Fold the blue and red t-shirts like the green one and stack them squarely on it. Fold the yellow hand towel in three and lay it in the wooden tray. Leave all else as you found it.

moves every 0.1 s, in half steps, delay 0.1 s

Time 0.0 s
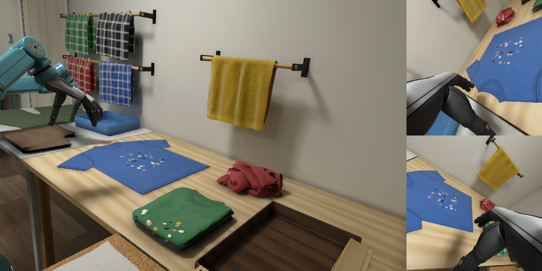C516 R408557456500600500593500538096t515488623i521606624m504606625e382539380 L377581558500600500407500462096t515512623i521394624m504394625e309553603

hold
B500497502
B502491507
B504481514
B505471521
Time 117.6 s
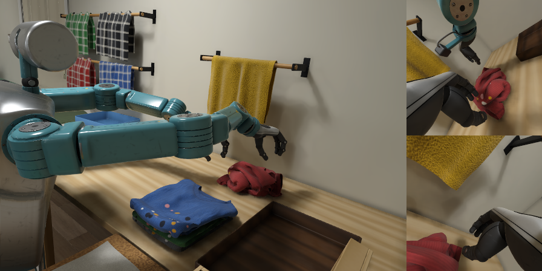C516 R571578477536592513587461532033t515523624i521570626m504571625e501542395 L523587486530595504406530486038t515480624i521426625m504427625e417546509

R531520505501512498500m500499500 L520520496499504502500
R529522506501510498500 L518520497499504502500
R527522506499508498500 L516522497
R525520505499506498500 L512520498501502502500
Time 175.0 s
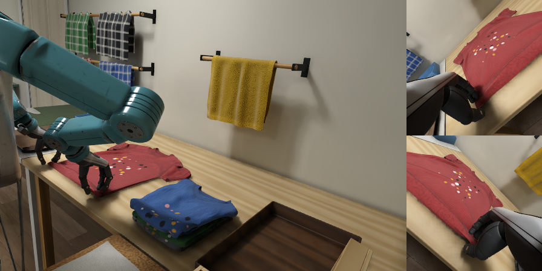C516 R427607445497600497563505578025t515527624i521567626m504567625e472532392 L367607493497600497437496422024t515473624i521433625m504434625e301537524

R494500494495500506500 L494500494495500504500t500502500i500498500m500498500
R491500492495500506500 L493500492495500504500i500499500
R493500490495500504500 L493500490495500504500
R493502490495500504500 L493500490495500504500
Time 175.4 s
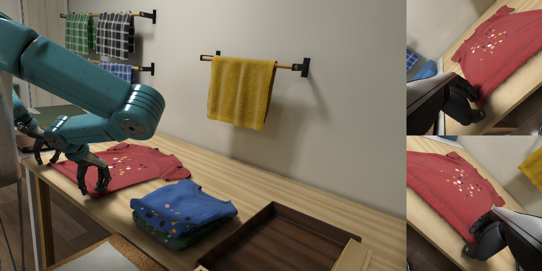C516 R426607443493600493562510578029t515525624i521569626m504569625e473531392 L366607491494600492438490422029t515475624i521431625m504431625e301536524

R493502490495500504500 L493500490495500504500
R494500494 L496500493497500503500
hold
hold
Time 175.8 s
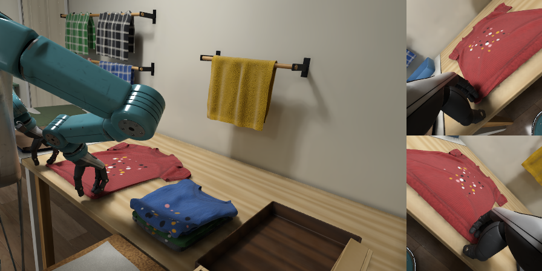C516 R424607441491599489562514577029t515525624i521569626m504569625e473531392 L364607489491599489438486423029t515475624i521431625m504431625e301537524

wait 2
R499500498 L498500499
R493500490497500503500 L490500488499500502500e502498501
R483500480495500504500 L483500480495500504500e502500499
R482500476495500504500 L483500478495500504500e499502498
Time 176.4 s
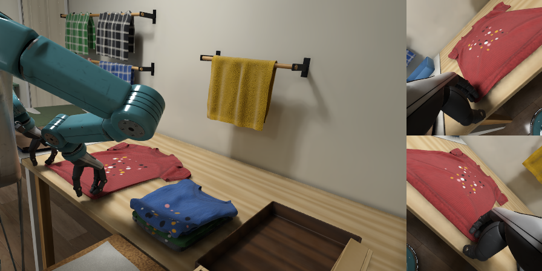C516 R423607440490599488562516577029t515525624i521569626m504569625e473531392 L363607488490599488438485423029t515475624i521431625m504431625e301536524

R483500478495500504500 L481502479495500506500
R486500481495500504500 L486500481495500504500
R487502485495500504500 L489500485495500504500
R490502488495500504500 L490500488495500504500
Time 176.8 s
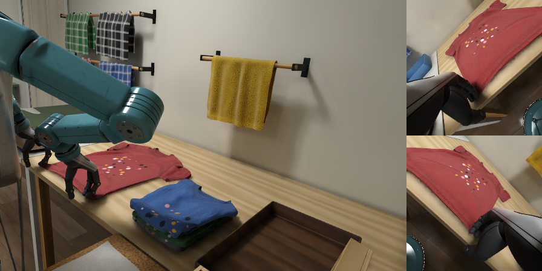C516 R419607435488598484561520576029t515525624i521569626m504569625e472533391 L359607483488598485439480424029t515475624i521431625m504431625e300537523

R493500490495500506500 L491500490495500504500
R493500492495500506500 L493500492495500504500
R496500495495500504500 L496500493495500504500
R498500499495500504500 L499502496495500504500
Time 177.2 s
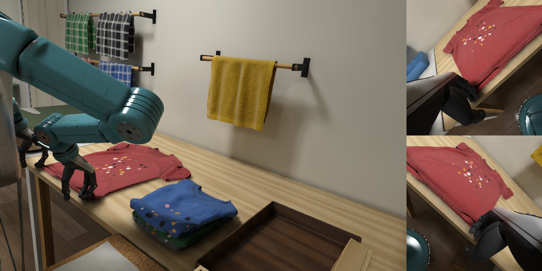C516 R417607433484597481561525576029t515525624i521569626m504569625e472533391 L357607481485597481439476424029t515475624i521431625m504431625e300537523

R500498500497500503500t500498500i500502500m500501500 L500500500495500504500t500502500i500499500m500499500
R502490501497500503500 L501490502495500506500
R504482505495500504500t500498500m500502500e509482508 L504480505497500503500t500503500i500497500m500497500
R507474510t500497500i500502500m500503500e510476512 L507472510497500503500
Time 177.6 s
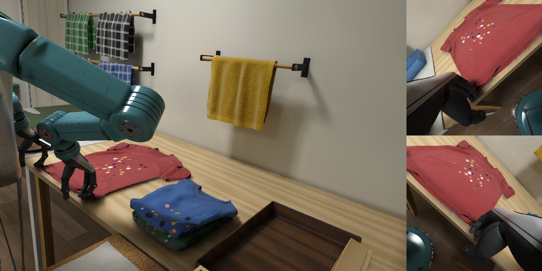C516 R417606433482596478560529575032t515524624i521570626m504570625e473532391 L357606481482596478440471425031t515477624i521430625m504430625e300536524

R508468512497500503500 L510468514497500503500t500503500i500497500m500497500
R511466515t500497500i500502500m500502500 L513468517498502501500
R514468519500502500500i500502500m500502500 L516470518500504500500t501503500i500498500m500498500
R518470524501504498500t501498500i500502500m500502500 L522470525502506499500
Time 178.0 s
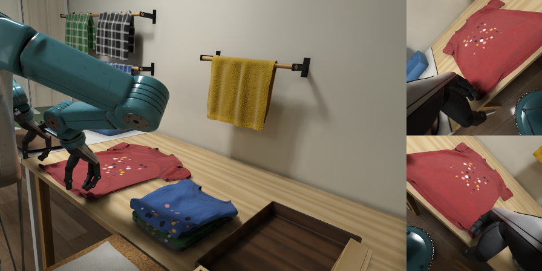C516 R419599436480595476560531574037t515521624i521572626m504573625e475527392 L360599484481595476440469426037t515479624i521427625m504427625e301532526

R521472529503506497500t501498500i500502500m500502500 L526472530503508497500t500502500i500498500m500498500e509470514
R525472534505508494500i500502500 L532472536505510494500
R527472540506510494500t500498500i500502500m500502500 L536472541506512494500t500502500i500498500m500498500
R529472546506512494500 L540472548506516494500
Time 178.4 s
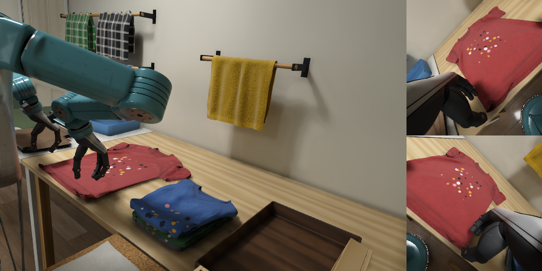C516 R424593442482596480564527572041t515519624i521575626m504575625e476523394 L366593491482596480434473430041t515481624i521425625m504425625e302527529

R532472551508514491500t500498500i500502500m500502500e501480523 L543472552508518493500t500502500i500498500
R536472556510516491500e500480527 L549472556510520491500i500499500m500499500
R537472560511518488500t500498500e499484530 L552472561510522486500i500499500m500499500
R540472563510518486500e495490533 L556472567510524484500
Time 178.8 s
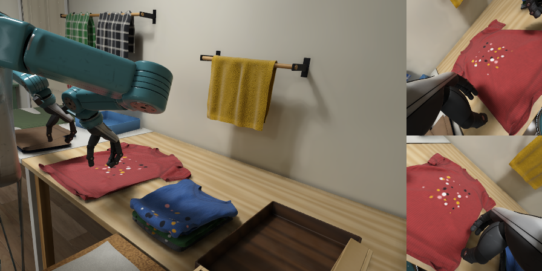C516 R432587454486598488573519566045t515517624i521577626m504577625e476519398 L375587502485598488424481438045t515483624i521423625m504423625e302520531

R538474562510518486500e493490533 L553474565510524484500
R525484540508512491500 L534484542508516491500
L513494515
L502498499499500498500
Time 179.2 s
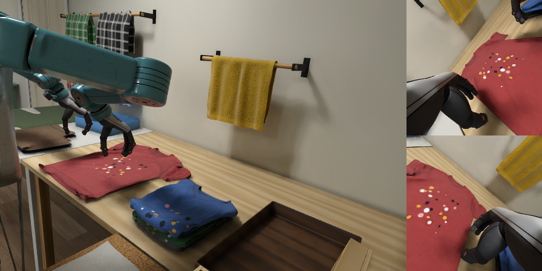C516 R438583465492600495581509558046t515516624i521577626m504577625e475517404 L385583514492600496415491449045t515483624i521423625m504423625e301516532

hold
hold
L500502500
B500501494
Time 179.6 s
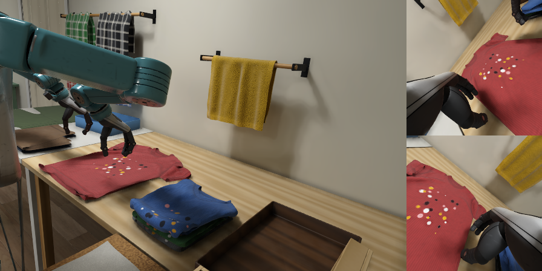C516 R438583465493600495581509558046t515516624i521577626m504577625e475517404 L385583514493600495415492448045t515483624i521423625m504423625e301516532

B499504484
B499507473
B499510463
B499512453
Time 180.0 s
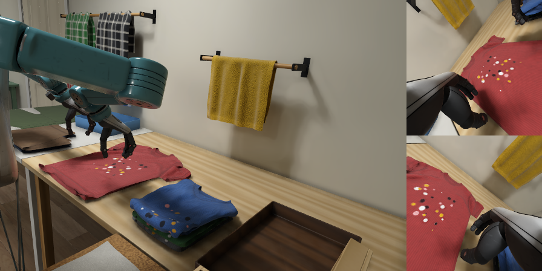C516 R439583460492600495584509554046t515516624i521577626m504577625e473517399 L389583512493600496412491454045t515483624i521423625m504423625e306516534

B498514444
B498516437
B498517431
B498518427
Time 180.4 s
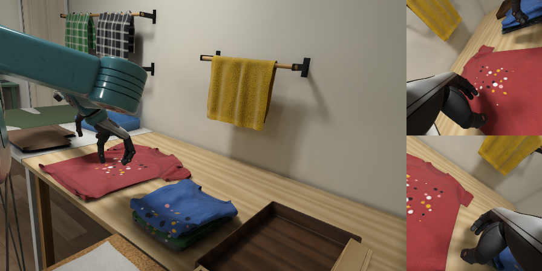C516 R442583446492600497592509538046t515516624i521577626m504577625e465517382 L402583507492600497405491470045t515483624i521423625m504423625e322516543

B498519424
B498520423
B498519423
B498519425
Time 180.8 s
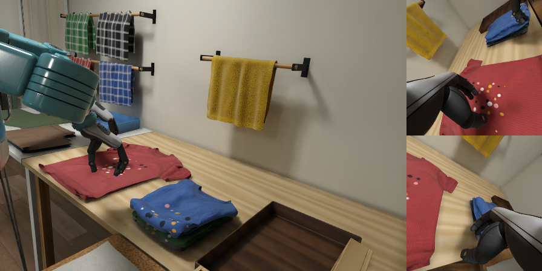C516 R441583428491600499598509515046t515516624i521577626m504577625e449517360 L416583496491600499401491493045t515483624i521423625m504423625e347516550

B498518429
B498517434
B499515440
B499513448
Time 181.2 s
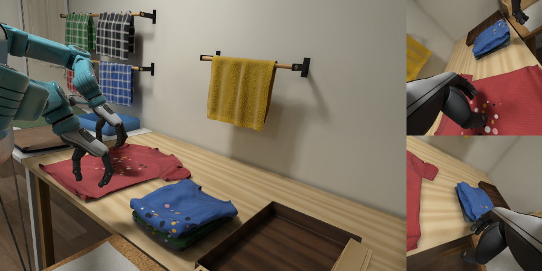C516 R437583412491600501599509494046t515516624i521577626m504577625e429517344 L427583484491600501401491514045t515483624i521423625m504423625e371516551

B499510458
B499508468
B499505478
B499503488
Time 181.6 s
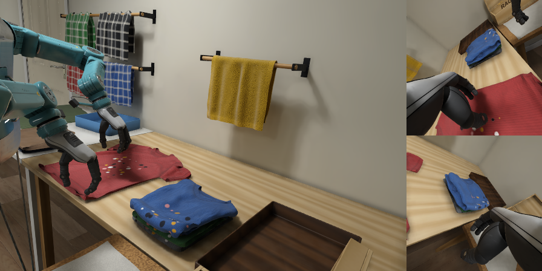C516 R433583404491600502598509482046t515516624i521577626m504577625e416517336 L432583476492600502404491526045t515483624i521423625m504423625e387516549

hold
hold
hold
hold
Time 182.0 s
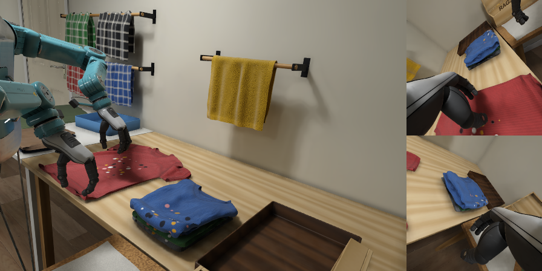C516 R433583403491600502598509481046t515516624i521577626m504577625e413517335 L432583475492600502404491527045t515483624i521423625m504423625e389516549

R499500502 L504500505
R488500522499500498500 L526502530499500498500
R478500544499502496500 L549502556499500496500
R473502556499504496500 L558502568499500496500
R475504554499504496500 L558504568499502496500
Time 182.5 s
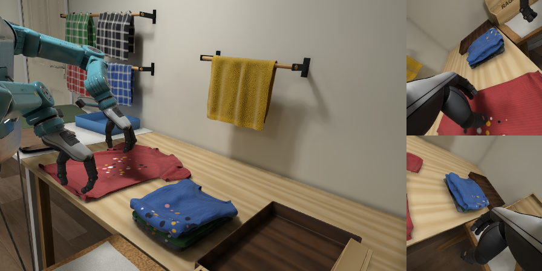C516 R430583408493600502598508480046t515516624i521577626m504577625e416519340 L438583481493600502404493527045t515483624i521423625m504423625e386515551

R476504551499504496500e517518564 L557506564499502496500
R475504549499504496500t500501500e515516562 L554506561499502496500
R475506549499504496500e512518559 L550508560499502496500
R477508547e507520558 L549510558501502496500
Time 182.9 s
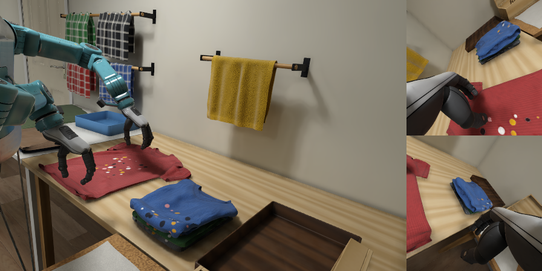C516 R425583419496600501597505477046t515516624i521577626m504577625e419523354 L450584495495600501404495529045t515483624i521423625m504423625e383512554

R480508544499504498500e507508558 L547510552501502496500
R481510541499506498500e508498560 L544510549499502496500
R483508541501506496500e503500558 L540512548499502496500
R483510539499506496500i500499500m500499500e499510551 L539514545499502498500t500499500i500501500m500501500
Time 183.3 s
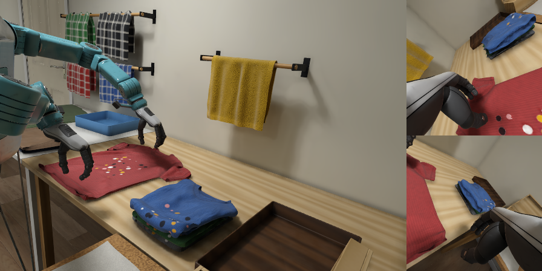C516 R421585428497600501596503474045t515517624i521577626m504577625e421526367 L460586507498600501405498530045t515483624i521423625m504423625e383512554

R484510536499506498500 L537514539499504498500
R483512534500506500500 L534512538
R485512532500506500500 L529514535499504498500
R486512529499506498500 L526514532499504498500
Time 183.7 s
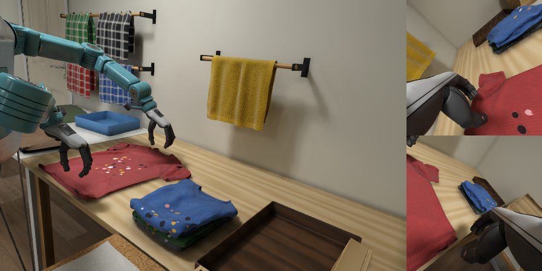C516 R417587436499600500595501469044t515517624i521576626m504576625e420529377 L468589516499600500405499532044t515483624i521424625m504424625e386512552

R490512528499506498500 L525516528501504498500
R490514528500506500500 L522516523502504499500
R491516526500508500500 L519516521500506500500
R491520526502510499500e478536523 L518518519500508500500
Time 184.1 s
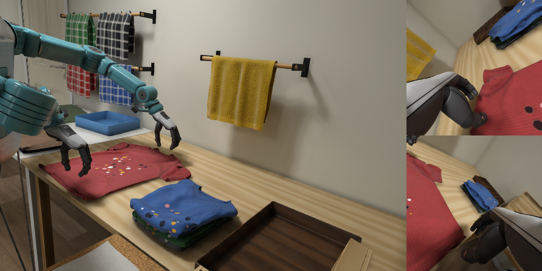C516 R415591443500600500593500464044t515517624i521576626m504576625e417533386 L474593522500600500407500536043t515482624i521424625m504424625e389516549

R491526524502510499500e471544521 L518522519500510500500
R492530523500512500500e472536523 L517522516500512500500
R494530521500512500500e473530523 L515524514501512498500
R493532519500510500500e472532519 L512526513502512499500
